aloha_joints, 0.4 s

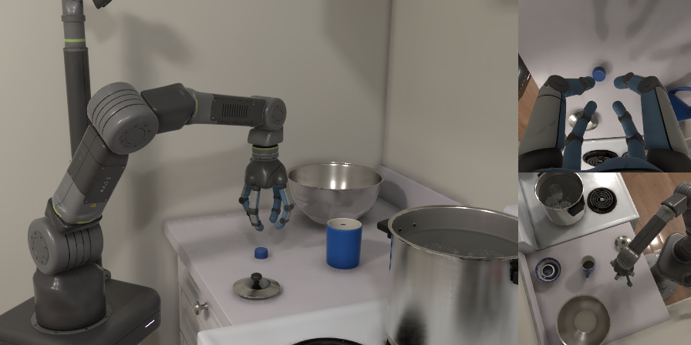R joints 20 33 87 101 146 -78 -101, 326 320 88, 2 1 -100, 100 -9 2, 45, tips 0 -31 147, 30 0 146, 0 30 146, -30 0 146. Camera 902 -965 603, -40 87 -27, 91 42 0
[0.351, 0.568, 1.524, 1.764, 2.544, -1.368, -1.763, 0.30, 0.000, -0.031, 0.147, 0.030, 0.000, 0.146, 0.000, 0.030, 0.146, -0.030, 0.000, 0.146]

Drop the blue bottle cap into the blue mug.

[0.355, 0.580, 1.517, 1.818, 2.545, -1.338, -1.743, 0.30, 0.000, -0.031, 0.147, 0.031, 0.000, 0.147, 0.000, 0.031, 0.147, -0.031, 0.001, 0.146]
